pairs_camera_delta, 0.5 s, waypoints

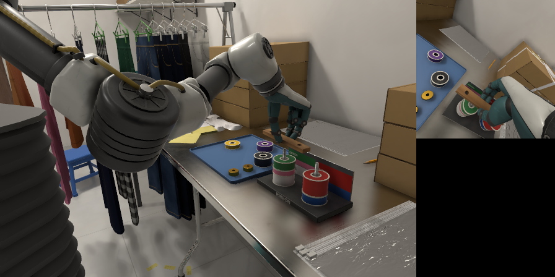R 185 -6 691, 6 94 34, 89 -20 41, 19, tips 15 30 125, 24 64 125, 6 63 125, -10 41 58, -22 42 53. Base. Camera 384, -6 -94 -34

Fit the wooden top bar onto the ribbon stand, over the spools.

position x=+26 y=+9 z=-32 rotation rx=+0.0 ry=+0.1 rz=+0.0 grip=-15 thumb thumb_x=+0 thumb_y=+7 thumb_z=-2 index index_x=+0 index_y=-2 index_z=-1 middle middle_x=+0 middle_y=-4 middle_z=-1 ring ring_x=+0 ring_y=+0 ring_z=+0 little little_x=+1 little_y=-1 little_z=+0 | base forward=+0 left=+0 turn_left=+0.0
